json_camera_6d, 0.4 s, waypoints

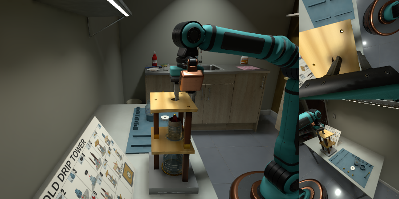R 130 -1 670, 3 94 34, 100 -3 -1, 48. Camera 562, -2 -94 -33
{"arm": {"position": [0.130, -0.001, 0.670], "rotation": [-0.004, -0.341, 0.940, 1.000, -0.026, -0.005], "gripper": 0.048}}

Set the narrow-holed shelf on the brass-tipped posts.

{"arm": {"position": [0.131, 0.006, 0.673], "rotation": [-0.004, -0.341, 0.940, 1.000, -0.023, -0.004], "gripper": 0.028}}
